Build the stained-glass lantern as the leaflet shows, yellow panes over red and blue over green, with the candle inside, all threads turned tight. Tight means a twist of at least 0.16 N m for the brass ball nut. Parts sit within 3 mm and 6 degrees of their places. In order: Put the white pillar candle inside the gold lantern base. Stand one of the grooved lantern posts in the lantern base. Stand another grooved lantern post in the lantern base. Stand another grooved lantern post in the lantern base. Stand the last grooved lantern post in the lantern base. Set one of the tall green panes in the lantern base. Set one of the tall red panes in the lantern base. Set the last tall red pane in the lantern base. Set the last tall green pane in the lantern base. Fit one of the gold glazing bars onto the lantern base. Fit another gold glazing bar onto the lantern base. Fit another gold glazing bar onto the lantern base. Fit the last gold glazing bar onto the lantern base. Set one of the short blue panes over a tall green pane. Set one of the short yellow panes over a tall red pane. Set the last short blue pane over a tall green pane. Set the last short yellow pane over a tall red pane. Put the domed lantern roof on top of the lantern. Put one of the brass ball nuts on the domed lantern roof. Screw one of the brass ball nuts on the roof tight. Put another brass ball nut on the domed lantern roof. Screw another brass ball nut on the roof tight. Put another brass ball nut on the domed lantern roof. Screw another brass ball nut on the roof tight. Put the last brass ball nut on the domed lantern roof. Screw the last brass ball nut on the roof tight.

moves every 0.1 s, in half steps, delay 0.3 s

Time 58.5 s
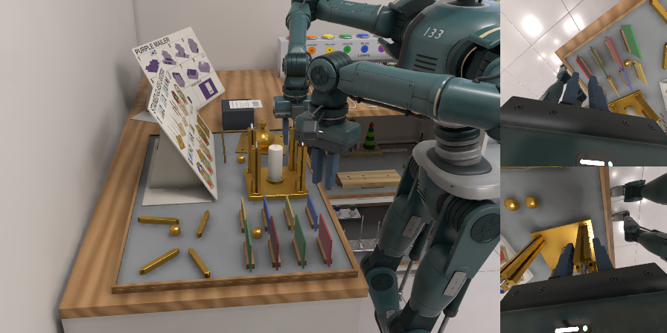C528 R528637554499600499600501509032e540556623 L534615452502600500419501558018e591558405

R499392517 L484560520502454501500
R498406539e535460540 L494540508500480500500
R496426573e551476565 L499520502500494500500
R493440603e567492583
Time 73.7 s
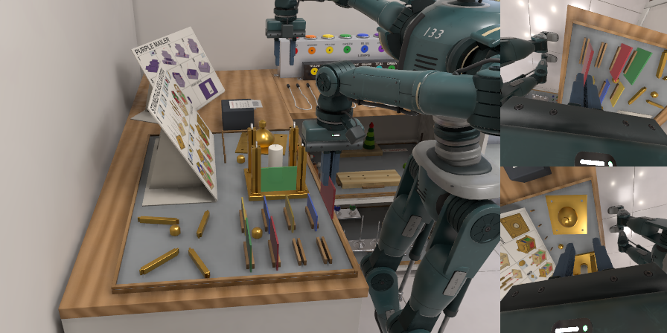C528 R524596606499600499600501509032e576552659 L540617466501600501401501489003e586553408

L485482623
L485484623
L485484623e435474602
L485482623
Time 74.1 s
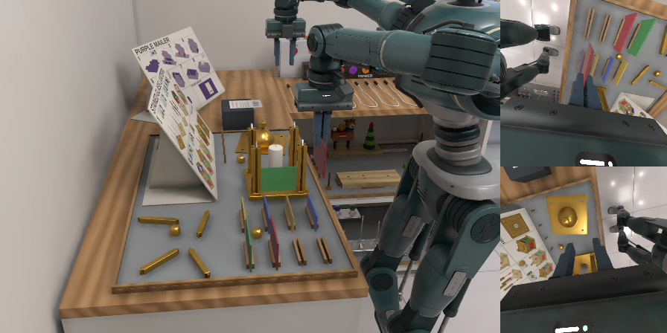C528 R524597606499600499600501509032e576553658 L536606490501600500401501489003e566542426

L485482620
L486484619
L487490604
L489500583
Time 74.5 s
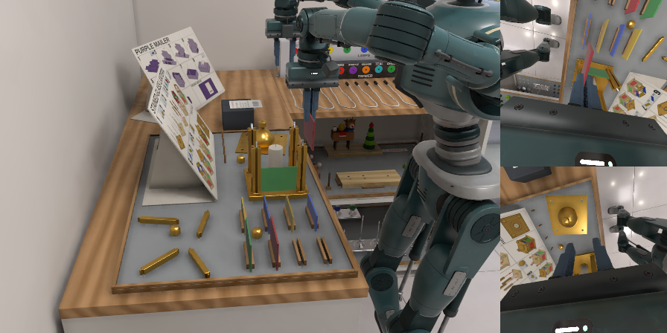C528 R524597606499600499600501509032e576553658 L533603513501600500401501489003e556538443

L492524552
L495546526
L498550509
L499540502
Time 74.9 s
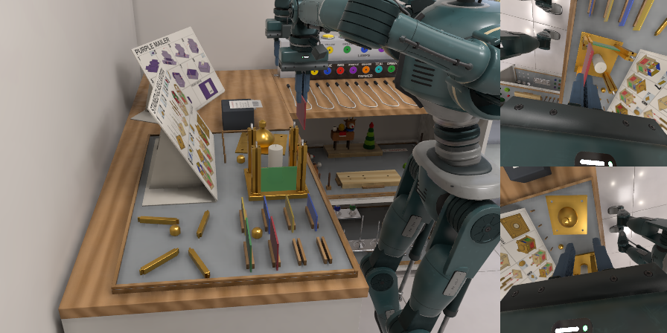C528 R524597606499600499600501509032e576553658 L530601537501600500401501489003e549539466

L500524500
hold
hold
L501498498
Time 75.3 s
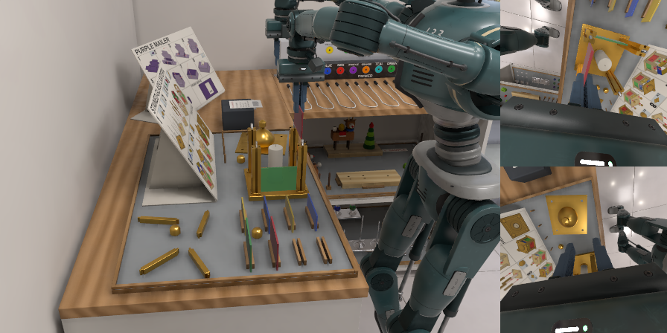C528 R524597606499600499600501509032e576553659 L530611539501600500401501489003e547543467

hold
L500500497
L500502497499498502500
L501506498
L500508500
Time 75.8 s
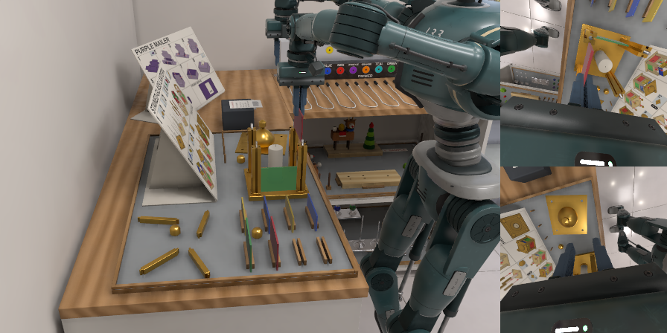C528 R524597606499600499600501509032e576553659 L530611539501600500401501489003e547543467

L500510500e500498503
L500510500
hold
hold
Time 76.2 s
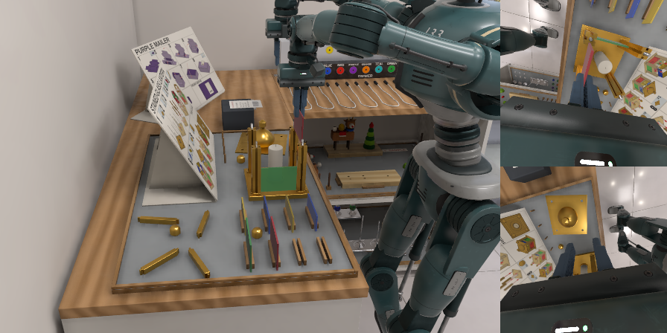C528 R524597606499600499600501509032e576553659 L530612538500600500401500488003e547543467

hold
L500514500
L500534500
L500558500
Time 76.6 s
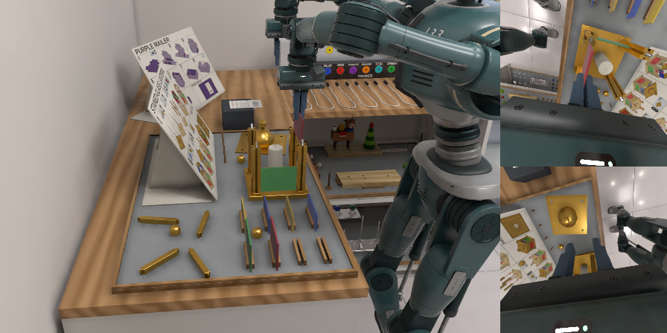C528 R524597606499600499600501509032e576553659 L530614538500600500401500488003e547543467

L500576500
L500584500
L500584500
L500576500
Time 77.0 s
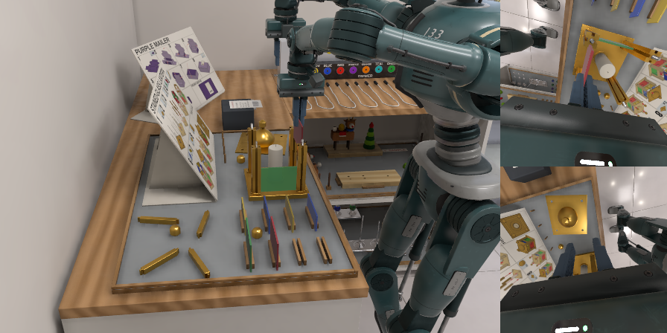C528 R524597606499600499600501509032e576553659 L530622538500600500401500488003e545549468

L500564500
L500544500
L500528500
hold
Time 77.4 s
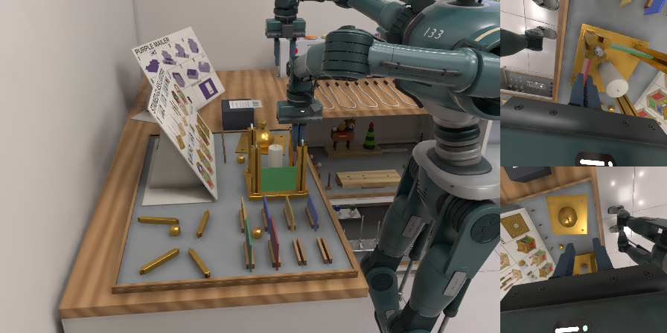C528 R524597606499600499600501509032e576553659 L530638538500600500401500488003e544556470

hold
hold
L500502500500500500510
hold
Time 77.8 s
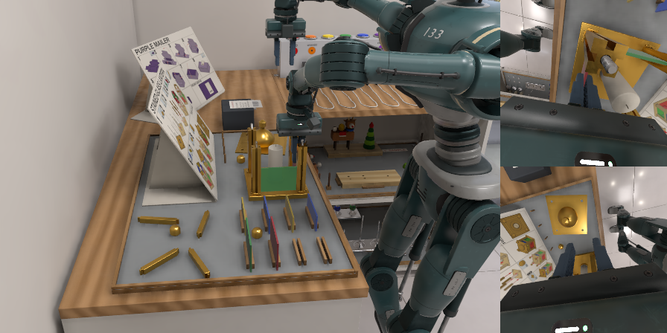C528 R524596606499600499600501509032e576553659 L530645539500600500401500488003e543560471

hold
hold
L500490500
L500474500
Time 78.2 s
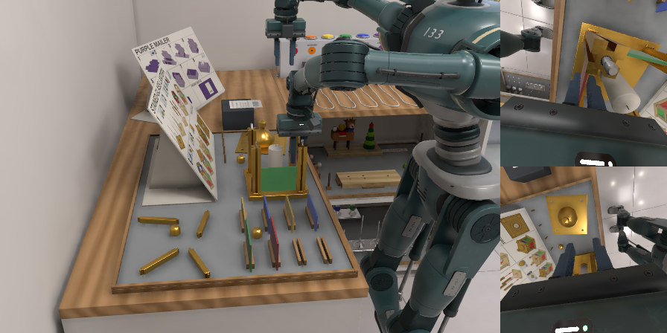C528 R524597606499600499600501509032e576553659 L530645538500600500401500488013e543560471

L500444497
L499412494e510446485
L502392478e516434467
L505390455e523436444
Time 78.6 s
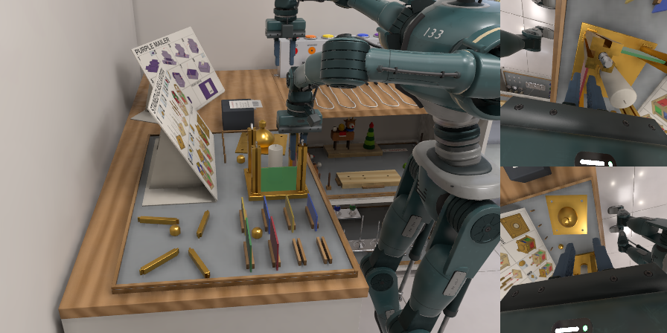C528 R524597606499600499600501509032e576553659 L530639538500600500401500488013e544557470

L508406425
L510430399
L513450383
L513462376500500497500
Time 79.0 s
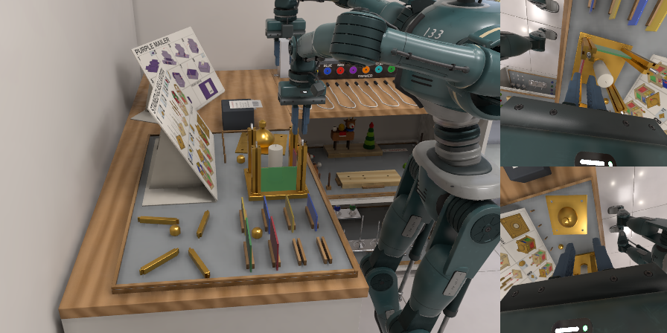C528 R524597606499600499600501509032e576553659 L531619532500600500401500488013e547546463

L515466374e565492391
L515468374e573494400
L515468374
L513468373
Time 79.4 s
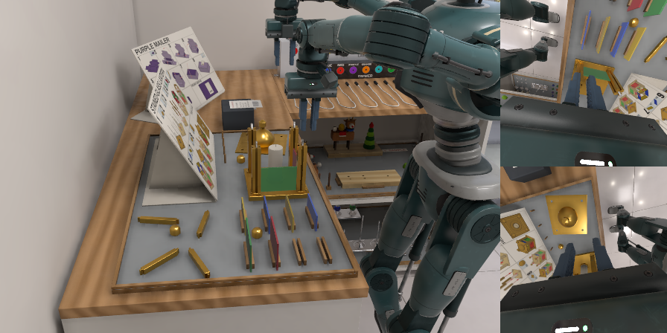C528 R524596606499600499600501509032e576553659 L534608504500600501401501488013e560540434

L513468373
L513468373
L515468374e591520442
L513468376
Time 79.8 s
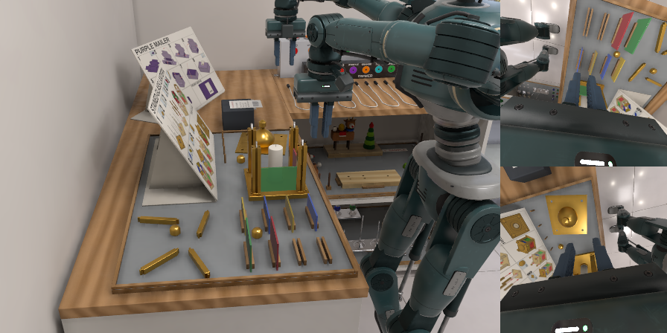C528 R524597606499600499600501509032e576553659 L537600478500600501401501489013e579543415

L512474387
L509488408
L505506435
L502522466
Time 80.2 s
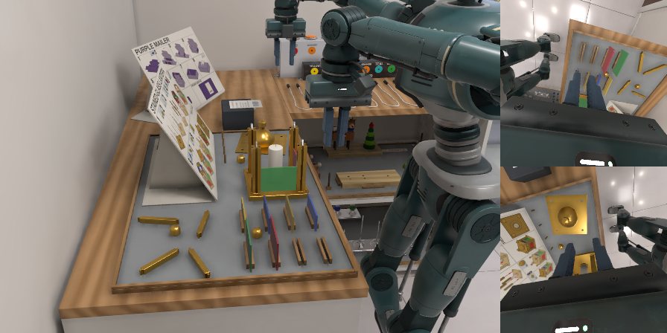C528 R524596606499600499600501509032e576553659 L540594453500600502401500489013e597548404

L501526486
hold
hold
hold
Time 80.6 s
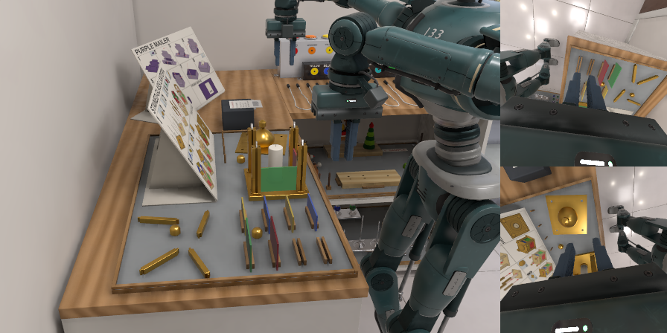C528 R524597606499600499600501509032e576553659 L541596444501600501401501489013e602552402

B500500496
B500500483
B500500466
B501500450
B501500439
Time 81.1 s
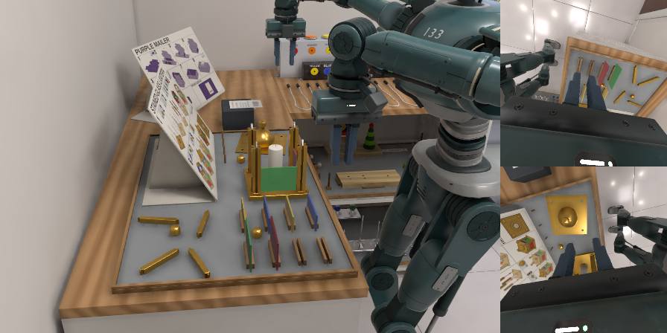C528 R525596607499600499600501508032e578552659 L540597444501600501401501490013e600553402

B501500433
B501500433
B501500438
B500500449
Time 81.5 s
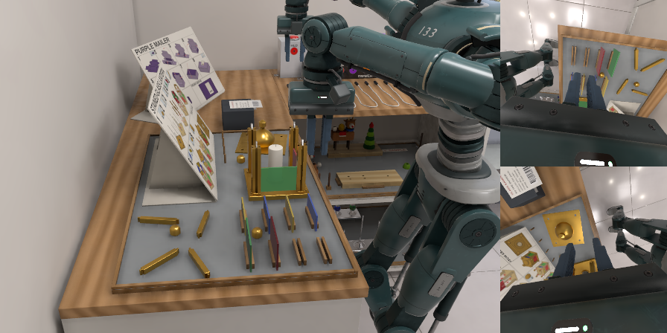C528 R537597622499600499600501493032e600553666 L527597459501600501400501505013e578553409

B500500464
B500500482
hold
hold
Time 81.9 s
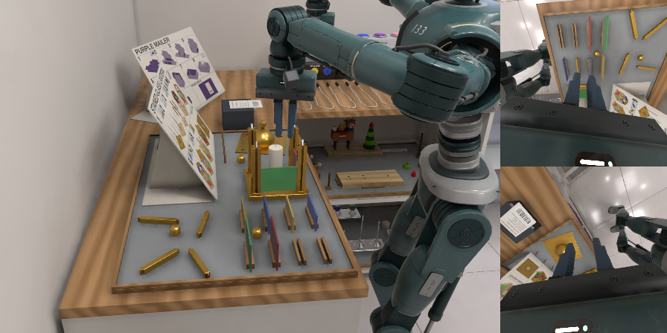C528 R551597635499600499597501478032e617553668 L517597475501600500402501520013e561553416

hold
hold
L499514489500494500505
L497534475500486500500
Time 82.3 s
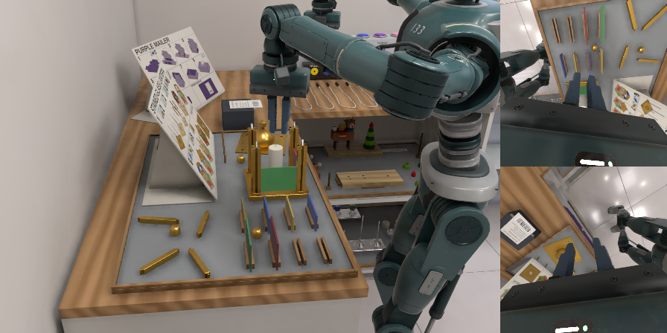C528 R554597637499600500597501475032e621553669 L515597478501600501403501523013e558553418

L495562455500476500500
L494586439500468500500
L494602437500466500500
L493608444500470500500
